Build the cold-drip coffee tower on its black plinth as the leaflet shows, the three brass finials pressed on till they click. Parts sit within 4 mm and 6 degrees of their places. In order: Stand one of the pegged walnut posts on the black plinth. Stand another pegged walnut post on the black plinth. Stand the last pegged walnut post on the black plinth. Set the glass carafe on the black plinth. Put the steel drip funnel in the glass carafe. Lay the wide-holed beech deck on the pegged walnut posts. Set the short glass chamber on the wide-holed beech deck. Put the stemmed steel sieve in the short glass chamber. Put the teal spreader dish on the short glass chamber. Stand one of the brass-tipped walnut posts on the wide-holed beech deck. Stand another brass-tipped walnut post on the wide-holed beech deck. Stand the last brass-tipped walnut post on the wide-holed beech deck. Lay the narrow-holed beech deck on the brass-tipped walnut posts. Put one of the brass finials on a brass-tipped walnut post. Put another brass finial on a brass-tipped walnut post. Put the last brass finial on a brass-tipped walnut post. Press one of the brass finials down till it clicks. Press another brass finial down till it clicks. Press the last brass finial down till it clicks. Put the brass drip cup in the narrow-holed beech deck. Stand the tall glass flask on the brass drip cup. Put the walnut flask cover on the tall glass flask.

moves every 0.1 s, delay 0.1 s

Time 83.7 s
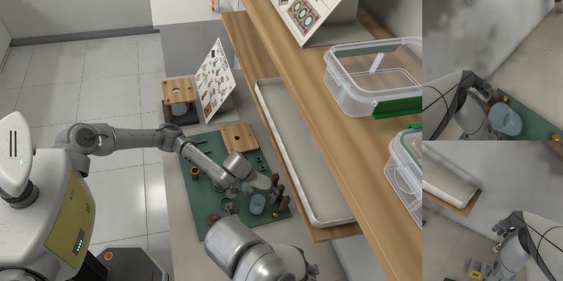C552 R540668294500600500600500501104t509490633i525612635m507613635r489613631e475653225 L553765388500600500401500512082t511498634i526400636m507400635r489457571e458736443

hold
hold
hold
L499506501499501500500t500497500i500502500m500504500
L499512501t501494500i500506500m500505500
L499515501t501496500i500509500m500505500
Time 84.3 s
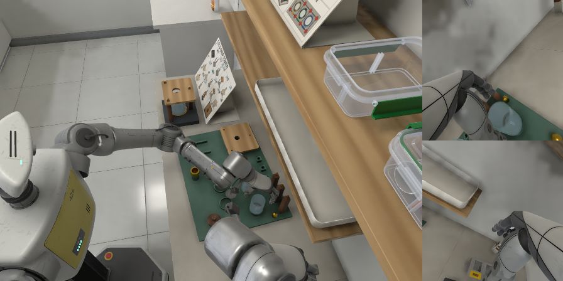C552 R540668294500600500600500501104t509490633i525612635m507613635r489613631e475653225 L553767388500600500401500513079t511497634i526401636m507402635r489457571e458737443

L499515500t501496500i500503500m500505500
L499514500t501496500i500503500m500505500
L499512500t501496500
L499507500t500497500r500500499
Lt500499500r500499500
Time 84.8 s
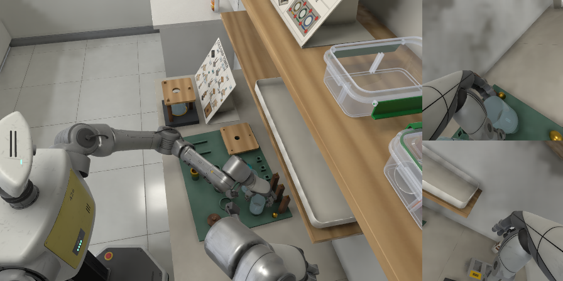C552 R540668294500600500600500501104t509490633i525612635m507613635r489613631e475653225 L553774388500600499401500513065t512490634i526409636m507409635r489457571e456740442

Lt500497500i500501500m500502500
Lt500499500m499500500
Lt500499500m500501500
Lt501496500i500504500m500505500r500501500
Lt501495500
Li500505500m500505500
Lt500501500i500505500m500501500
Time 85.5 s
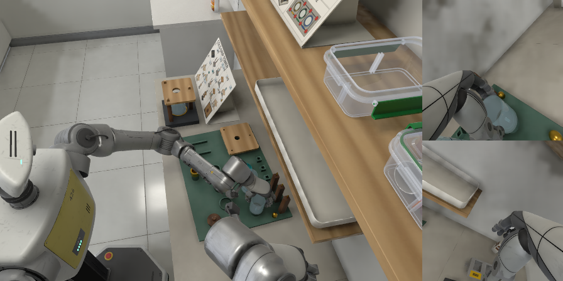C552 R540668294500600500600500501104t509490633i525612635m507613635r489613631e475653225 L553774388500600499401500513055t513485634i526414636m507414636r489457571e456740442

Li500505500
Lt500499500i500501500
Lt501492499i500502499m500503499r500500499
Lt501486499i499504499m500506499r500500497
Lt501484498i499507499m500507498r500500497
L499498500t501486498r500500497
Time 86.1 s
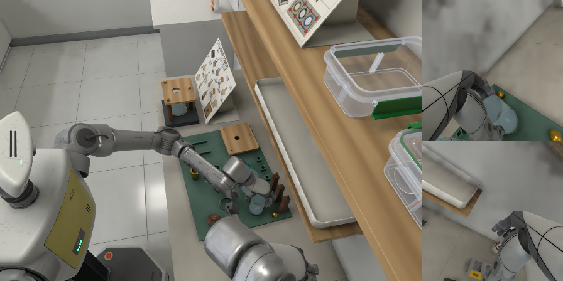C552 R540668294500600500600500501104t509490633i525612635m507613635r489613631e475653225 L553774388500600499401500513052t513484634i526416635m507415635r489457569e456740442

L499494500t501485498i499508499m500509498r500500497
L499488500t501486498r500500497
L499483500t501486498r500500497
L498480500t501485498r500499497
L499480500t501485498r500499497
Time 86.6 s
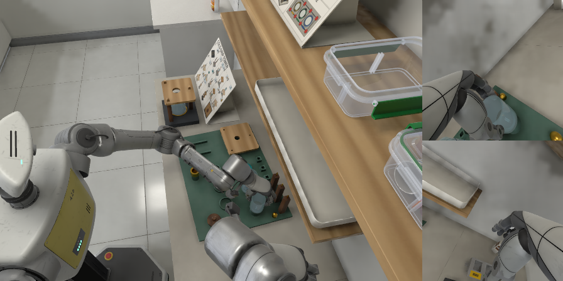C552 R540668294500600500600500501104t509490633i525612635m507613635r489613631e475653225 L553771388500600499401500513051t513484634i526417635m507416635r489457565e456739443

L499482500t501485498r500499497
L499489500t501485498r500499498e506492501
Lt501485498m499508499
Lt501485498r500498499
Lt500485498
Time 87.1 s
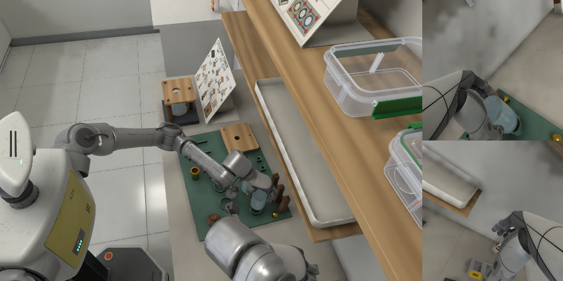C552 R540668294500600500600500501104t509490633i525612635m507613635r489613631e475653225 L553764388500600499401500513051t513484634i526417635m507416635r489455561e458735444

L497498500t500485498m500508498
L489495502t500485498
L478491506t500485498
L467487513500499500500t500485498
L460484519500498500500t500485498
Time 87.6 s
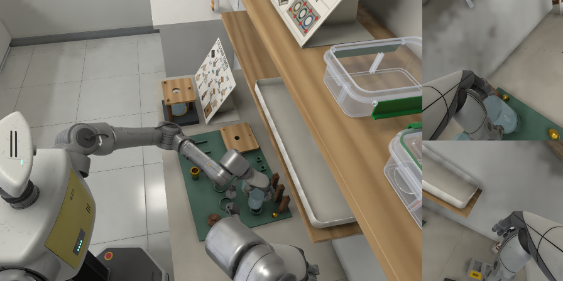C552 R540668294500600500600500501104t509490633i525612635m507613635r489613631e475653225 L547762390500600499401501513051t513484634i525417635m507416635r489454560e453736449

L457483526500497501500t500485498
L458482532500496501500t500485498
L461483536500494501500t500485498
L463483539500494501500t500485498
L466483542500493501500t500485498
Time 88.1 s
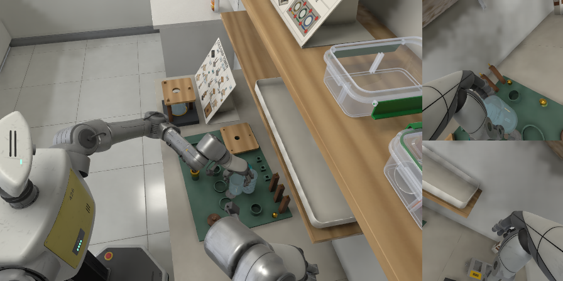C552 R540668294500600500600500501104t509490633i525612635m507613635r489613631e475653225 L528755403501600499400501506051t513484634i525417635m507416635r489454560e440735461

L468484544500493501500t500485498
L469485545501493501500t500485498
L470484546501492501500t500485498
L472484547500491501500t499485498
L473485548500491501500t499485498
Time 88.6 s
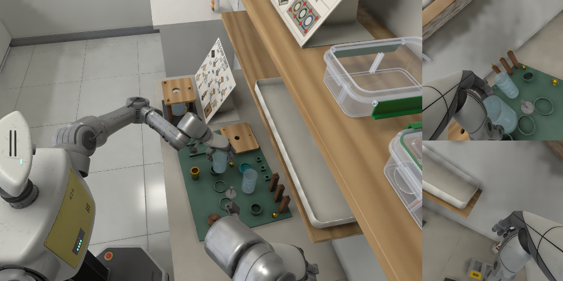C552 R540668294500600500600500501104t509490633i525612635m507613635r489613631e475653225 L512747425501600499400501494051t513484634i525417635m507416635r489454560e420727476

L474485548501491501500t499485498
L474485548501491500500t499485498
L474486548500491500500t499485498
L474486548500491501500t499485498i500507499
L475486548501491501500t499485498
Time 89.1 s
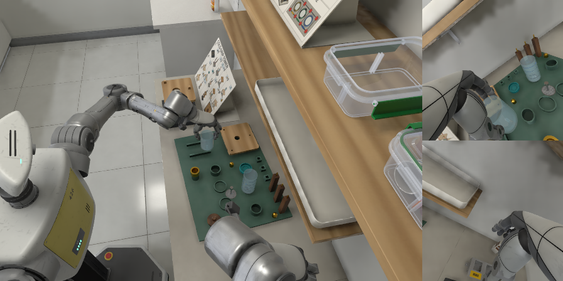C552 R540668294500600500600500501104t509490633i525612635m507613635r489613631e475653225 L497740453500600499403500476051t513484634i525417635m507416635r489454560e393716485

L476486548501491500500t499485498
L476487549501491500500t499485498
L476488549501491500500t499485498
L476488549501491501500t499485498
L476488549501491501500t499485498
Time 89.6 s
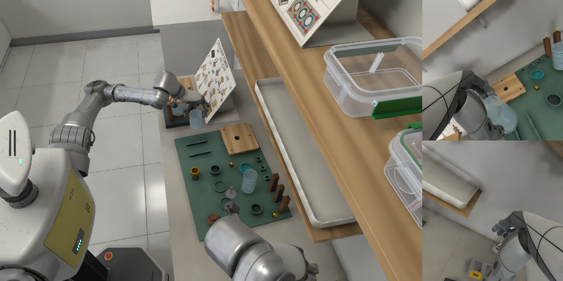C552 R540668294500600500600500501104t509490633i525612635m507613635r489613631e475653225 L486734475501600499407500463051t513484634i526417635m507416635r489454560e380715485

L476489550501492500500t499485498
L476490550501493500500t499485498
L477490551501493501500t499485498
L477491551501493501500t499485498
L478493551501494500500t499485498
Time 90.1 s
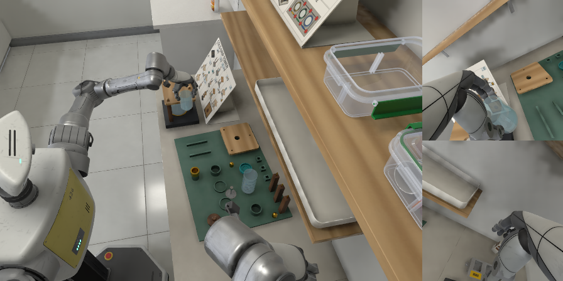C552 R540668295500600500600500501104t509490633i525612635m507613635r489613631e475653225 L473729501500600499413500451051t513484634i526417635m507416635r489454560e370714483

L478494551500495500500t499485498
L478495551501496500500t499485498
L479496550501497500500t499485498
L481500545501498500500t499485498m500508498
L485503536t499485498
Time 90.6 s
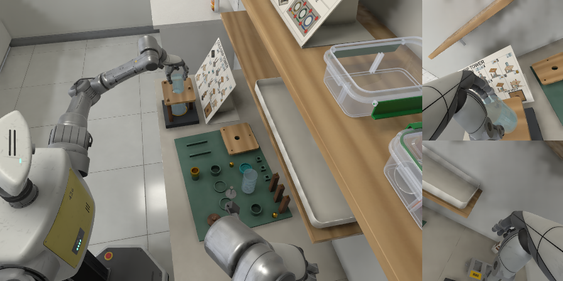C552 R540668295500600500600500501104t509490633i525612635m507613635r489613631e475653225 L461726530500600499417500444051t513484634i526417635m507416635r489454560e367712483

L491509521501499500500t499485498
L496513507t499485498
L499510499t499485498
L499503498t499485498
Lt499485498
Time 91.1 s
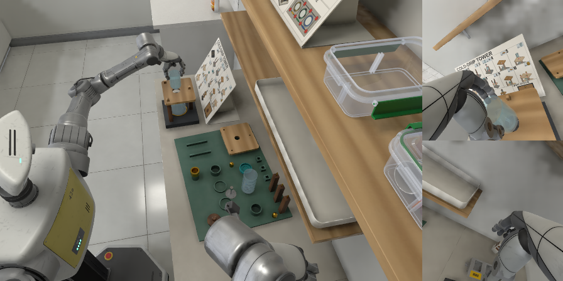C552 R540668295500600500600500501104t509490633i525612635m507613635r489613631e475653225 L459731538500600499418500443051t513484634i526417635m507416635r489454560e367714483

Lt499485498
Lt499485498
Lt499485498
L499498498t499485498
Lt499485498
Lt499485498i499507499
L499498498t499485498
Lt499485498
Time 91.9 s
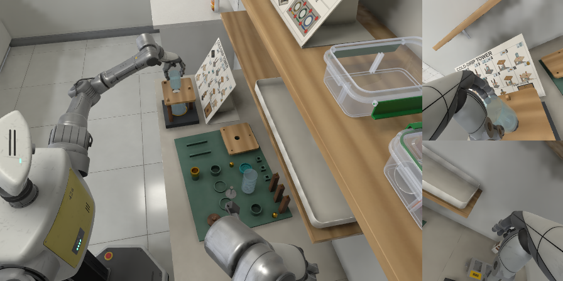C552 R540668295500600500600500501104t509490633i525612635m507613635r489613631e475653225 L458731538500600500418500443051t513484634i526417635m507416635r489454560e367714483

Lt499485498
L499499499t499485498
L499502499501500501500t499485498
L498505499t499485498
L498505499t499485498
L499507499t499485498
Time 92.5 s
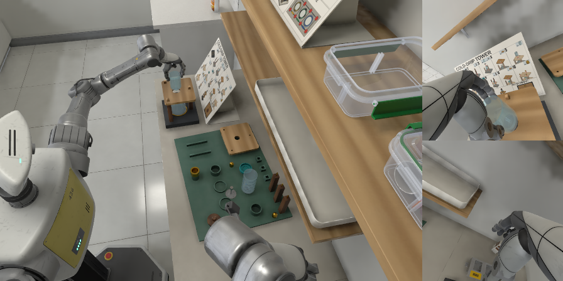C552 R540668295500600500600500501104t509490633i525612635m507613635r489613631e475653225 L458733538499600500418499443051t513484634i526417635m507416635r489454560e367714483

L499510498t498485498
L499512498t498485498
L499511499t498485498
L499507499t498485498
Lt498485498
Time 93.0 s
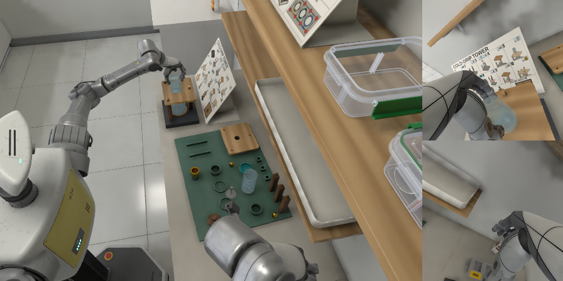C552 R540668295500600500600500501104t509490633i525612635m507613635r489613631e475653225 L458739538499600500418499443051t513484634i526417635m507416635r489454560e366717481

L499499498t498485498
Lt498485498
Lt498485498
Lt499492499i499503500m500504499
Lt500501500i500501500m500501500
L499498499i500499500m500499500
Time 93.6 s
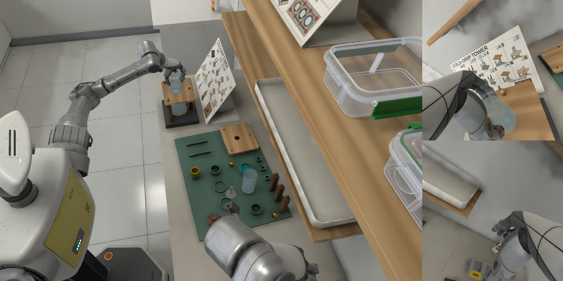C552 R540668295500600500600500501104t509490633i525612635m507613635r489613631e475653225 L459740538499600500418499443054t513486634i526417635m507415635r489454560e366717481

L499497499
Lt500500499i500499500m500499500
L499496499t500501500i500499500m500499500
L498491499t499504500i500495500m500495500
L498481499t499505500i500493500m500495500r500502505
L499475499t500502500m500496500r500501506
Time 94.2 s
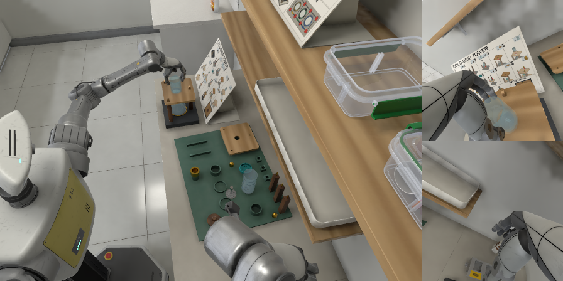C552 R540668295500600500600500501104t509490633i525612635m507613635r489613631e475653225 L458738538499600500418499443058t512488634i526414635m507413635r489454560e366717481

L499474499r500501506e503484506
L499481499r500501506
L499489499
Lr500501503
hold
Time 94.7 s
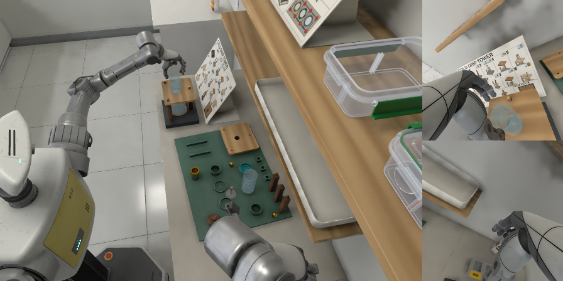C552 R540668294500600500600500501104t509490633i525612635m507613635r489613631e475653225 L459729538499600500418499443065t512490634i526409635m507409635r489456571e367711484

hold
Li499499500m500501500
Lt499505501i497494501m499511497
Lt498512501i494486501m498532480
Lt497517500i493484500m499538460
Lt498514499i494487498m501527458
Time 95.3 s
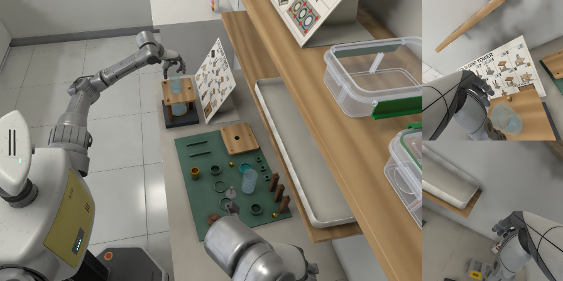C552 R540668294500600500600500501104t509490633i525612635m507613635r489613631e475653225 L459729538499600500418499443067t510499635i521397637m505434622r489457571e367711484

Lm501511472
hold
Lm500502493
Lm500500495
hold
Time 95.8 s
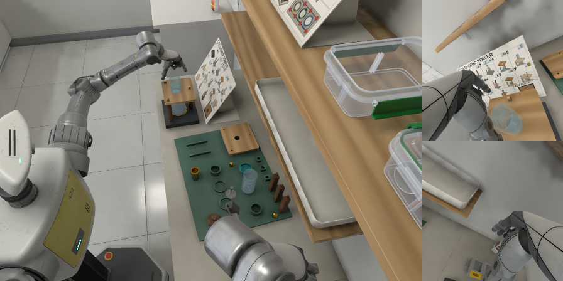C552 R540668294500600500600500501104t509490633i525612635m507613635r489613631e475653225 L459729538499600500418499443073t509510633i517388634m506453583r489457571e367711484

hold
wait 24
L504497489500501500500t500496500i499506501
L510496477500503500500t501493500i499510501
L517499465500507499500t502491501i500511501
L521504457500511499500t501491500i500510500
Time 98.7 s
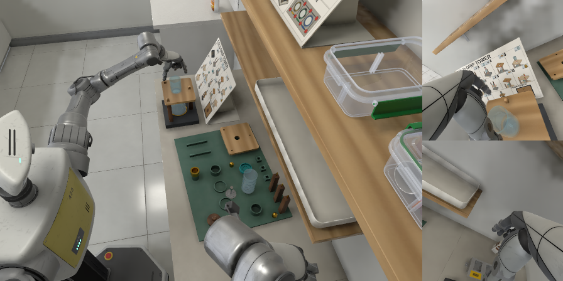C552 R540668295500600500600500501104t509490633i525612635m507613635r489613631e475653225 L461728534499600500417499445066t509505633i516394635m506453580r489457571e367711484

L522510453499516499500t502490500i500510500
L522514453499519499500t502489500i500510500
L521515456499520499500t502490500i500510500
L519515459499520500500t502490500i500511500
L518515462499521499500t502489500i500511500
